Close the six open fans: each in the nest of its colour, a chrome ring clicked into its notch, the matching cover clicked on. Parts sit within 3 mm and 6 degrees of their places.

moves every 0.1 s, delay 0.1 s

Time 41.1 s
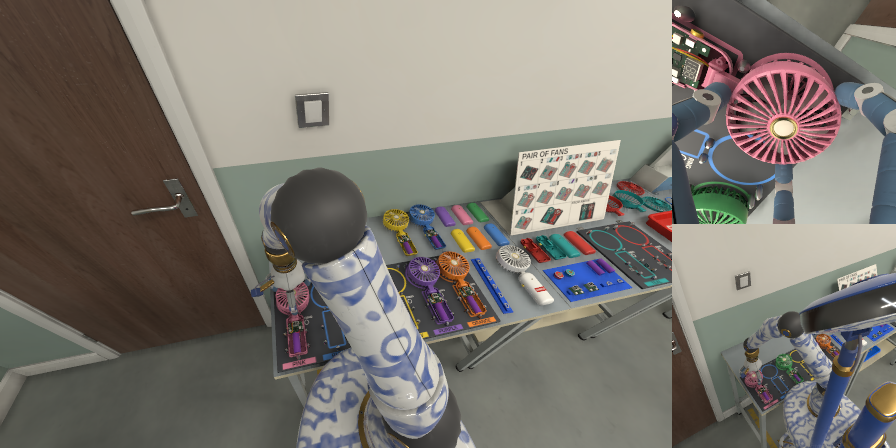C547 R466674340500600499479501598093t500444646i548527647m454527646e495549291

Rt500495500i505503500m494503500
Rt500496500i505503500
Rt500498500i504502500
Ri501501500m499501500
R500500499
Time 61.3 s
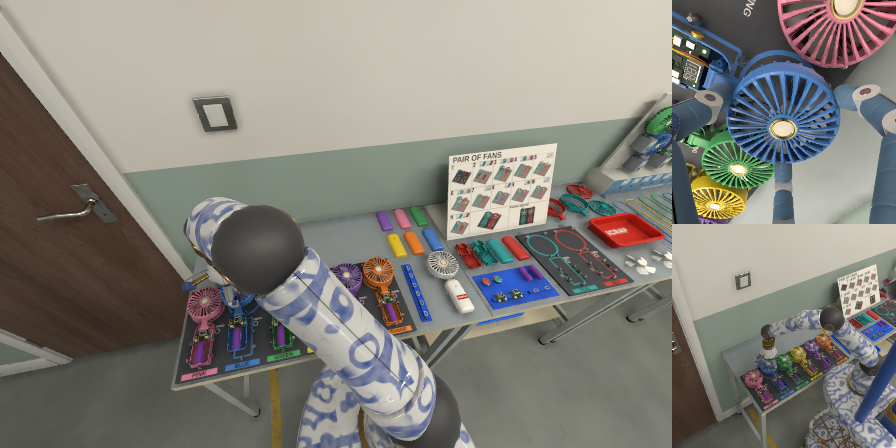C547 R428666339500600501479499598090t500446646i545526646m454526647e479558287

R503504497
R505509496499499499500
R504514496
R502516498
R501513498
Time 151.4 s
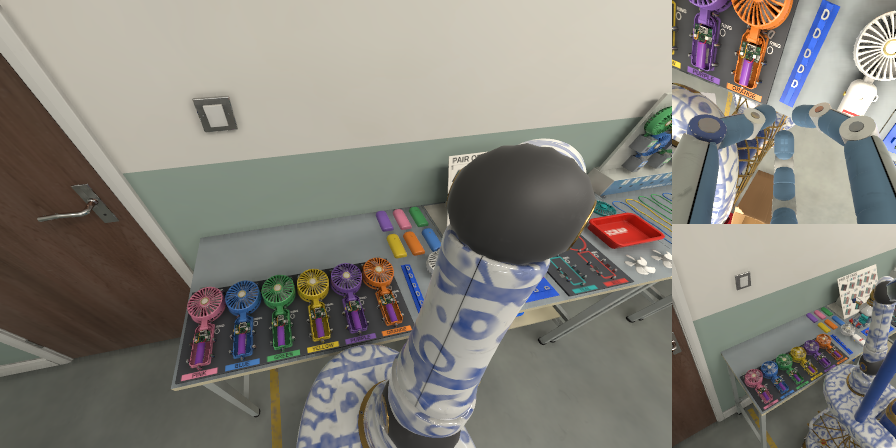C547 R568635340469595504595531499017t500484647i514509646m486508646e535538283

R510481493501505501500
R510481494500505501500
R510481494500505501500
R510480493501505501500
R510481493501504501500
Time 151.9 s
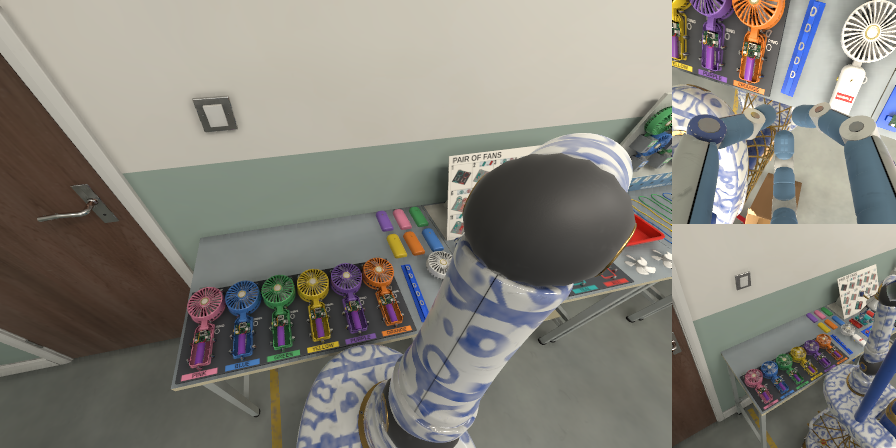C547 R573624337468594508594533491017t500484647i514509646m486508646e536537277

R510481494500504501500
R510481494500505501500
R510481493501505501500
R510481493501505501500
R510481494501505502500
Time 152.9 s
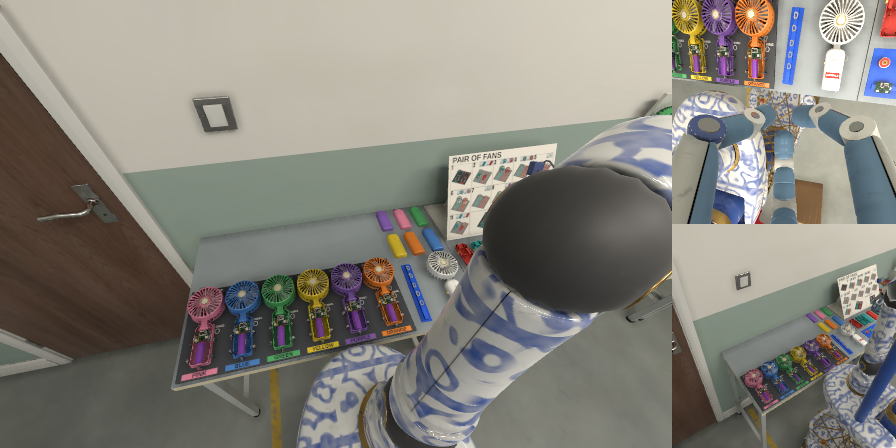C547 R584602332466593517590537475017t500484647i514509646m486508646e538536272

R510481494501505501500
R510481494501505501500
R510481493500505502500
R510481493500505502500
R510481494501505501500
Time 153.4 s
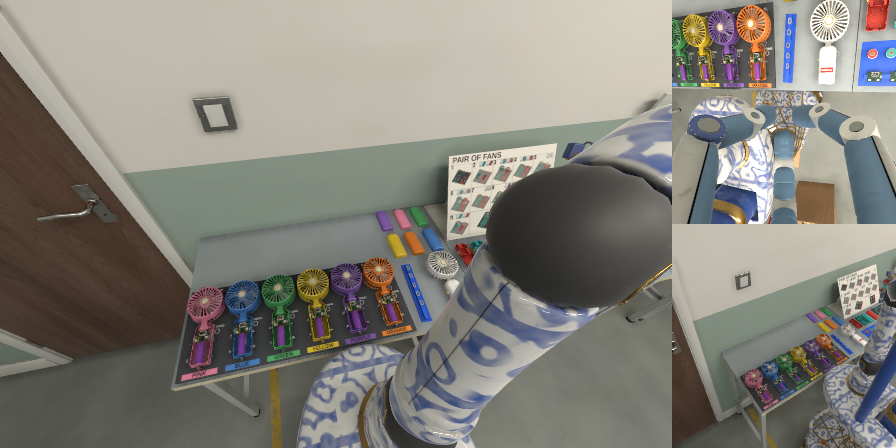C547 R589590330466592521586539467017t500484647i514509646m486508646e539536273

R510481493501505501500
R510481493501505501500
R510482494501505501500
R509481494501505502500
R510481493501506502500
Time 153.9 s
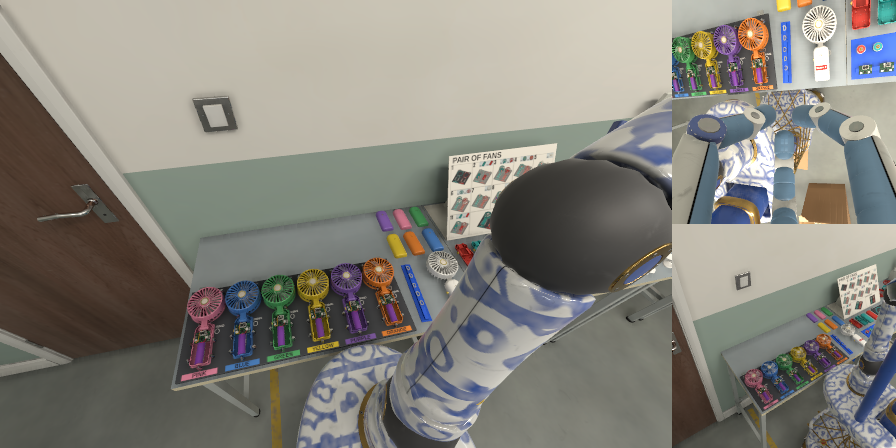C547 R595579327467591526582541460017t500484647i514509646m486508646e542537276

R511481494501506501500
R510482494501505501500
R510482494500505501500
R510483494500505502500e515503502
R509485495501504502500e518501488
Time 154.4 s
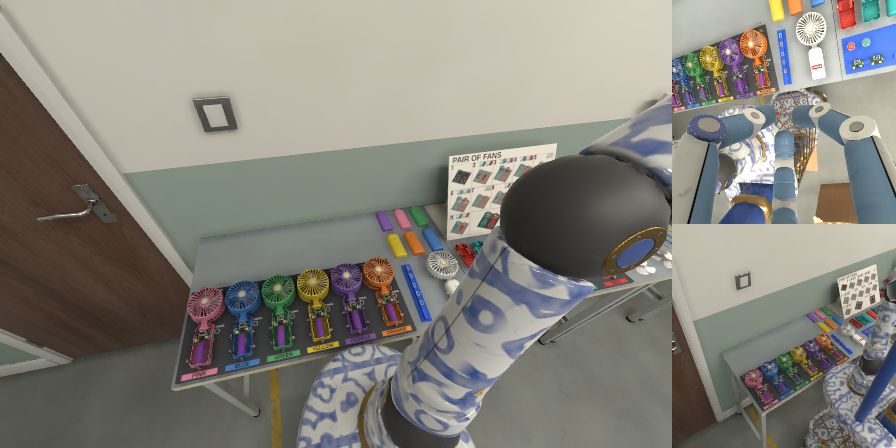C547 R600569325468590530576543452017t500484647i514509646m486508646e546539280

R509486494501504501500e518501484
R507487495501504500500e517502486
R506489496501503500500e517503487
R506490496500503501500e519504487
R506491497500503501500e520505488
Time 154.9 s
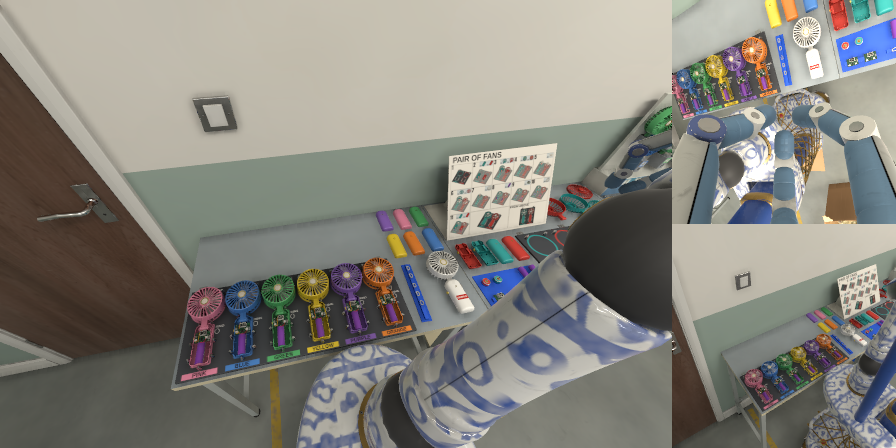C547 R604561323468589533572545447017t500484647i514509646m486508646e555539271

R505493498501502501500e522507488
R504495499500502501500e526511487
R505493497501502501500e531513483
R504492496502502500500e531515483
R501495496502501500500e519510493
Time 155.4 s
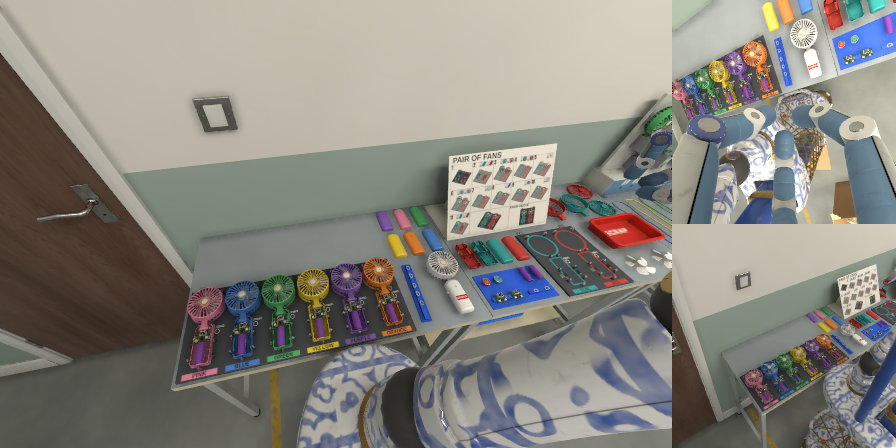C547 R607556322469589534569546443017t500484647i514509646m486508646e568544260

R498498498e507505503
R497501500501499500500
hold
hold
hold
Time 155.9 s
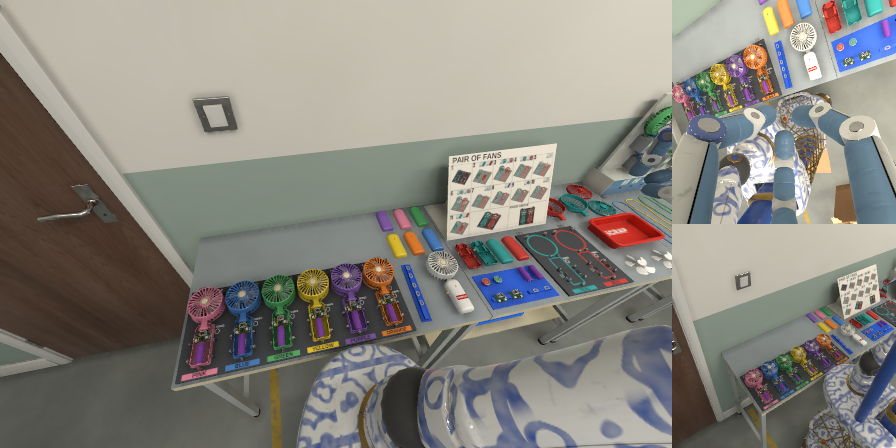C547 R607555321469588536568547444017t500484647i514509646m486508646e572546255

hold
hold
R500502498
hold
R499502498
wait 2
R501500497
R502499497500501500500
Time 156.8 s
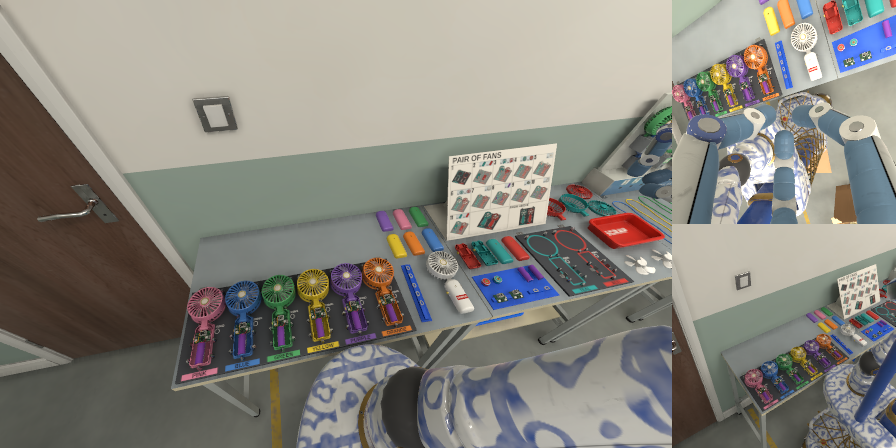C547 R606555321469588536569547444017t500484647i514509646m486508646e572546255

hold
hold
hold
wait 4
R497508499500499500500
R493516501500498501500
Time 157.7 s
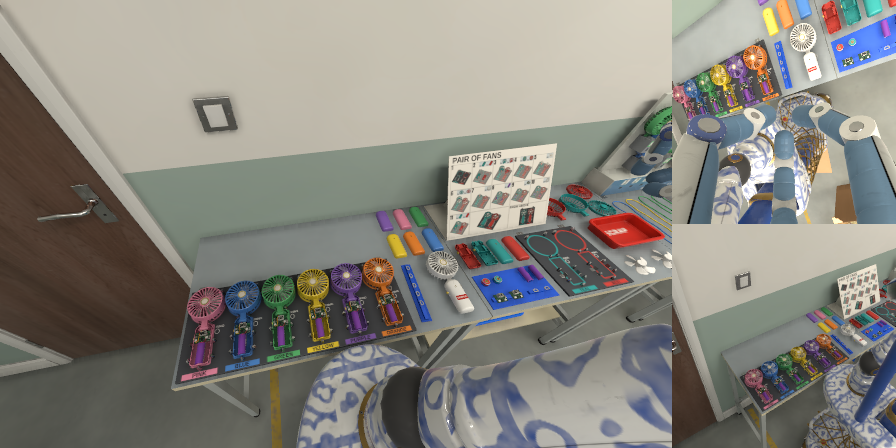C547 R607555321470588536568547444017t500484647i514509646m486508646e572546256

R486527504500496501500
R481537507500494501500
R477544508500492501500e484494495
R476547508500491501500e490496497
R476548508500491501500e494498501
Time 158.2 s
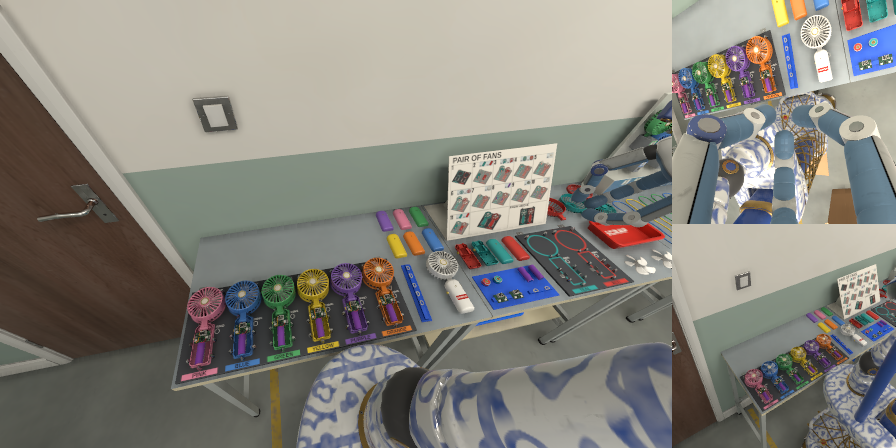C547 R597573326464588532573548451017t500484647i514509646m486508646e563542250

R475547509500490501500e500499504
R475547510500490502500
R475547510500490502500
R476547509500489501500
R475548510500489501500e521508513
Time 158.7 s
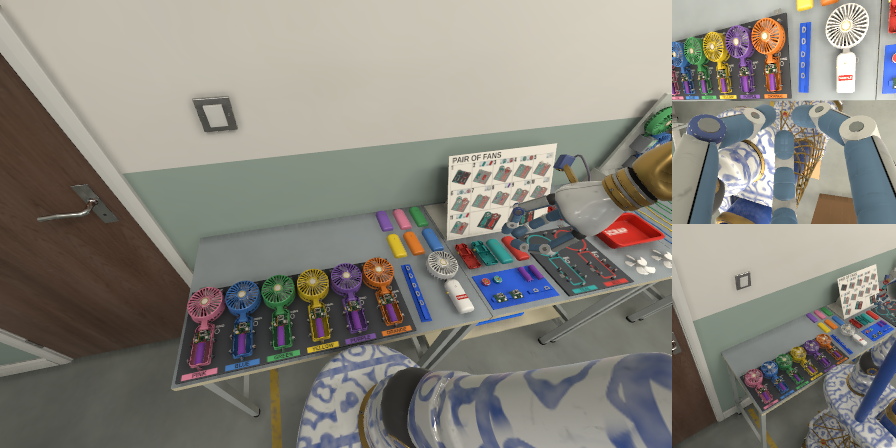C547 R583599332456587524579550465017t500484647i514509646m486508646e562542248

R476546510500489501500e525510515
R476546509500489501500e527511519
R475546510500490501500e528513524
R475547510499490501500e530516528
R476547510500490501500
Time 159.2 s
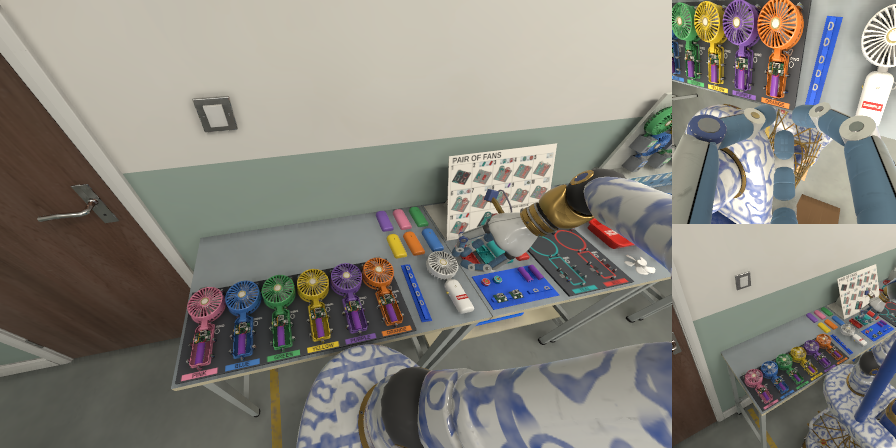C547 R571622338450586514583552480017t500484647i514509646m486508646e573547252

R476547510500490501500
R476546510500490501500
R476546510500491501500e527526541
R478548510500492501500e526529543
R480549510501493500500e522531545
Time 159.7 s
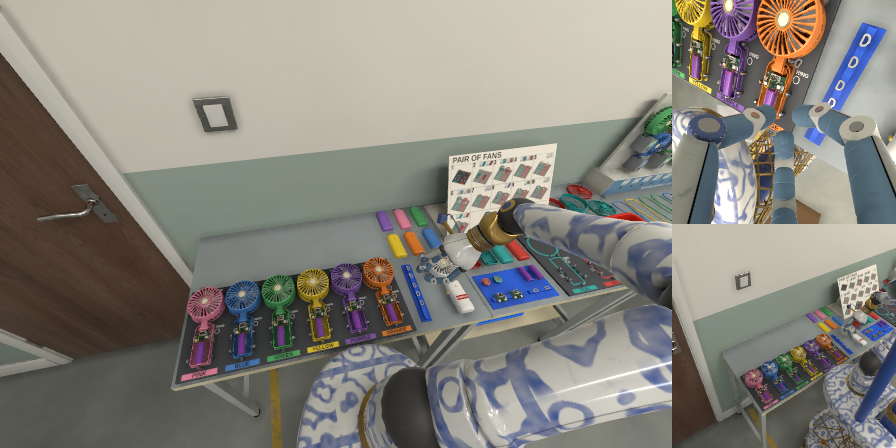C547 R556650345446584502584554497017t500484647i514509646m486508646e587557266

R484547508501495500500
R487543506501497500500
R492532504
R495520501
R498509499500500499500
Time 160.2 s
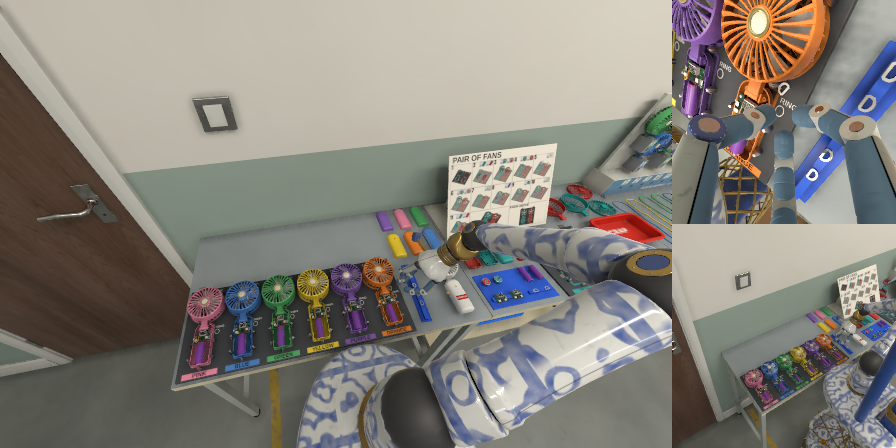C547 R549671349445583498583555503017t500484647i514509646m486508646e595569281

R500503499
hold
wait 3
R501499499
R501498499
hold
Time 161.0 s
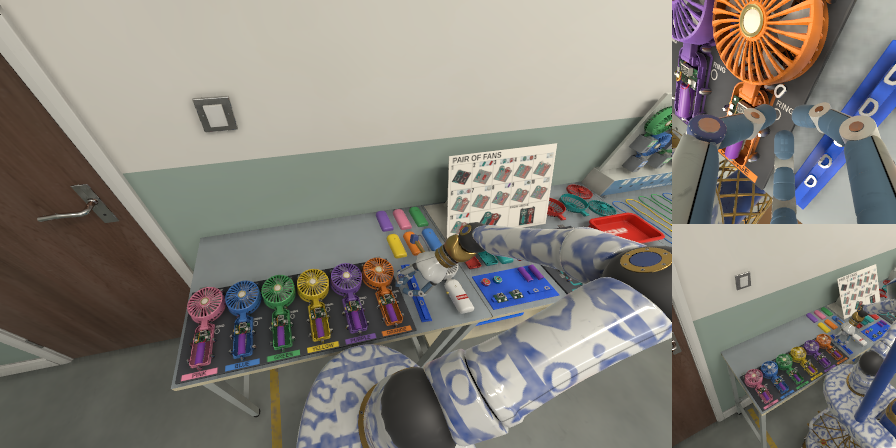C547 R548673349445584498584555503017t500484647i514509646m486508646e595570283

R500500499
hold
hold
Re495501515
Re483490522
Re474483528
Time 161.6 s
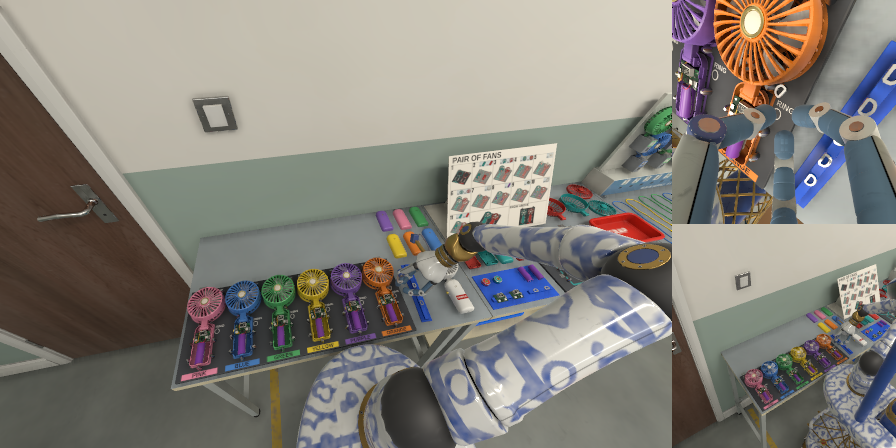C547 R548673349445584498584555503017t500484647i514509646m486508646e594569284

R501499499e470483529
Re469486529
Re469489529
Re470492528
R501499499e470495528
